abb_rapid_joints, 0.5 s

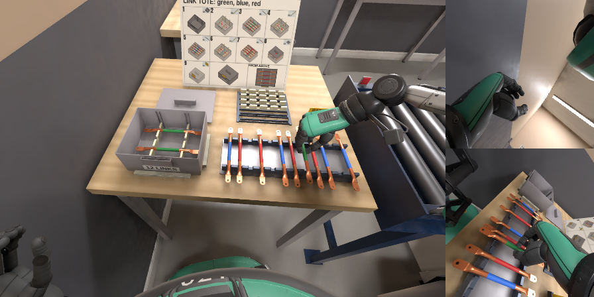R joints 63 87 -76 111 117 -54 -66, 384 -299 51, 0 0 -100, 26 97 0, 0, tips 15 36 124, 16 56 125, 6 44 65, -10 40 59, -21 38 54. L joints -56 17 -3 124 24 82 65, 205 244 193, 65 -45 61, -16 -87 -46, 21, tips 15 -29 124, 21 -64 126, 4 -65 125, -12 -65 122, -28 -67 110. Torso joints 280. Base. Head -10 49. Camera 114 -13 482, 58 -11 -81, -17 -99 1
T_ROB_R: MoveAbsJ [63.1,87.2,-75.9,111.3,117.1,-53.9,-66.0], vmax, fine, tool0;
T_ROB_R: g_MoveTo 0.0;
T_ROB_R: Set_thumb [15.0,36.4,124.3];
T_ROB_R: Set_index [16.0,56.3,125.2];
T_ROB_R: Set_middle [6.4,43.9,65.5];
T_ROB_R: Set_ring [-9.7,40.0,58.8];
T_ROB_R: Set_little [-20.6,38.4,53.8];
T_ROB_L: MoveAbsJ [-56.3,16.9,-2.9,124.2,24.1,82.4,64.9], vmax, fine, tool0;
T_ROB_L: g_MoveTo 20.8;
T_ROB_L: Set_thumb [15.1,-28.9,124.3];
T_ROB_L: Set_index [21.0,-64.5,125.6];
T_ROB_L: Set_middle [4.1,-65.0,125.4];
T_ROB_L: Set_ring [-12.4,-65.3,121.7];
T_ROB_L: Set_little [-27.8,-67.4,109.6];
Set_torso [280.2];
Set_base [0.0,0.0,0.0];
Set_head [-9.6,48.7];

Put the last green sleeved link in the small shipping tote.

T_ROB_R: MoveAbsJ [67.0,81.7,-74.5,122.4,92.7,-46.5,-21.1], vmax, fine, tool0;
T_ROB_R: Set_thumb [15.9,44.9,121.3];
T_ROB_R: Set_index [17.1,48.4,122.4];
T_ROB_R: Set_middle [6.3,43.8,65.2];
T_ROB_R: Set_ring [-9.9,40.2,58.4];
T_ROB_R: Set_little [-20.0,38.3,53.8];
T_ROB_L: Set_thumb [15.2,-29.0,124.4];
T_ROB_L: Set_little [-27.8,-67.3,109.6];
Set_base [0.0,0.1,0.0];
